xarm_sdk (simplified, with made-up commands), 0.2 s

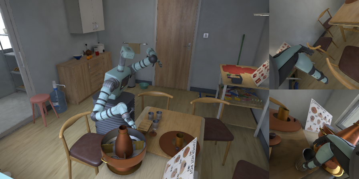R 468 -520 848, 33 3 -94, 67 -71 21, 68, tips 13 -1 104, 18 79 105, 3 80 105. L 350 445 1069, 0 1 -100, -100 9 0, 81, tips 13 10 103, 18 -89 104, 3 -90 105. Base. Camera 876 -1447 1658, -36 83 -42, 92 39 -1
right.set_servo_cartesian([468.1, -520.0, 848.3, 167.7, -14.8, 46.4])
right.set_gripper_position(715)
right.move_thumb(12.6, -1.0, 104.3)
right.move_index(17.7, 79.0, 105.1)
right.move_middle(3.4, 79.8, 104.9)
left.set_servo_cartesian([350.1, 445.1, 1068.7, 179.8, 0.3, -95.1])
left.set_gripper_position(850)
left.move_thumb(12.7, 10.4, 103.3)
left.move_index(17.8, -89.0, 104.3)
left.move_middle(3.4, -89.5, 105.2)
base.move(0.0, 0.0, 0.0)

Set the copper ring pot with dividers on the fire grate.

right.set_servo_cartesian([467.5, -519.8, 829.2, 167.8, -14.8, 46.4])
right.set_gripper_position(714)
right.move_thumb(12.8, -1.2, 104.2)
right.move_index(17.7, 79.2, 105.1)
right.move_middle(3.3, 80.2, 104.9)
left.set_servo_cartesian([349.5, 445.6, 1068.5, 179.8, 0.3, -95.1])
base.move(-0.1, 0.1, 0.0)
